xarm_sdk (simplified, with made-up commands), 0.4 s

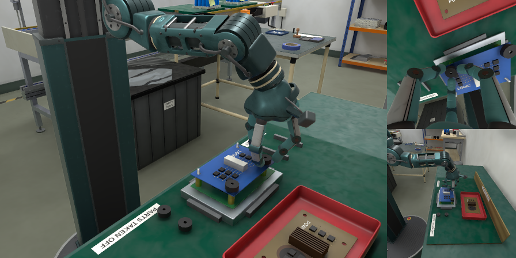R 463 180 85, -1 0 -100, -60 -80 0, 27, tips 0 -23 152, 19 11 152, -19 11 151. Base. Camera 849 -243 428, -75 49 -46, 55 84 0
arm.set_servo_cartesian([463.2, 180.4, 84.9, 179.7, 0.2, -37.1])
arm.set_gripper_position(156)
arm.move_thumb(0.0, -22.6, 152.2)
arm.move_index(18.6, 10.7, 151.5)
arm.move_middle(-18.7, 10.8, 151.4)
base.move(0.0, 0.0, 0.0)

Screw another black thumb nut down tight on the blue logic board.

arm.set_servo_cartesian([464.4, 180.3, 85.2, 179.9, -0.4, 13.2])
arm.set_gripper_position(203)
arm.move_thumb(0.0, -26.4, 152.3)
arm.move_index(22.6, 12.7, 152.5)
arm.move_middle(-22.7, 13.0, 152.6)
